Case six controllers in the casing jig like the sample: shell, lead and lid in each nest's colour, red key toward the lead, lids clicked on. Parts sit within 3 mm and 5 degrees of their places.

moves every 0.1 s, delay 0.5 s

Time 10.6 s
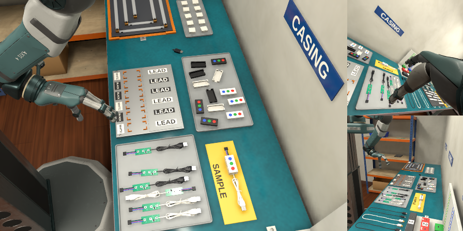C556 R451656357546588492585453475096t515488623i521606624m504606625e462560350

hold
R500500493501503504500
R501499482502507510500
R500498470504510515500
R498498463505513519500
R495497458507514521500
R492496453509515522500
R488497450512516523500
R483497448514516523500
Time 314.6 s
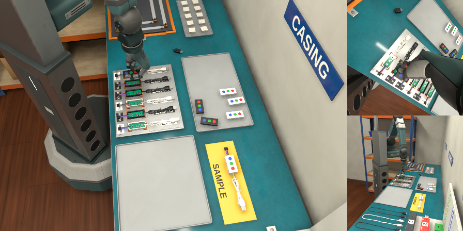C556 R460695426440580495580560506000t543561611i521542563m505546618e440556447

R500500500
hold
hold
hold
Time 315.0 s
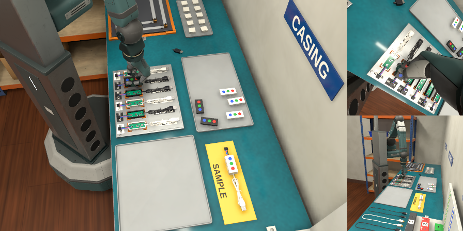C556 R459703426440580496580560506000t543561611i521542563m505546618e445561443

hold
R501502500
R501505500500501500500
R501505500
R501503499
R500503499
Rm500501501
hold
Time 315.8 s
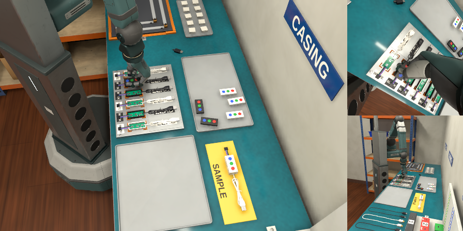C556 R460704426440580496580560505000t543561611i521542563m505546618e445562442

hold
hold
hold
hold
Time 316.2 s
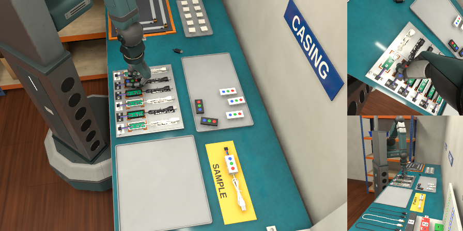C556 R460705426440580496580560505000t543561611i521542563m505544617e446563442

Rt501502498
hold
hold
R500501499t501501499
hold
hold
Rt501502499
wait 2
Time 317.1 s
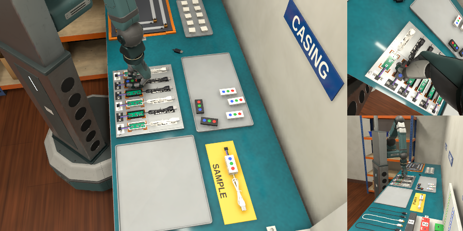C556 R460705426440580496580560505000t546562609i521542563m505545618e446563442

R500499499t509502496
R500498499t511502494
R500494499t508501496
R500489500t498500500
R500485500t494499503
R502483499500502500500t494499503
R513483495500512500500
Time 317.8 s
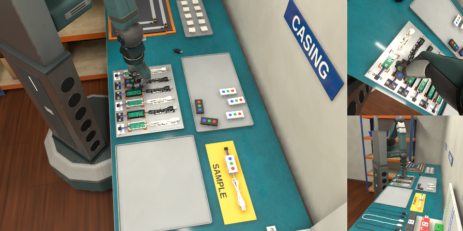C556 R460705425440580496580560505000t554564606i521542563m505545618e446563442

R527484489500523500500t500499500
R539487485500532500500t501500499
R547491482500538500500t499500500
R551495481500541500500
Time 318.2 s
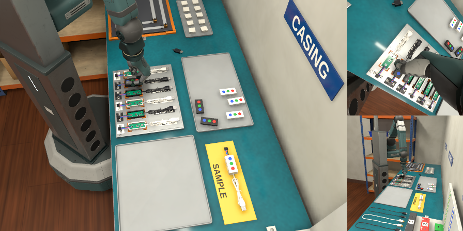C556 R460699425440580497580560504000t552564607i521542563m505545618e442559444

R552499481500541500500
R552501482500541500500
R552504482500541500500
R549511484499539499500
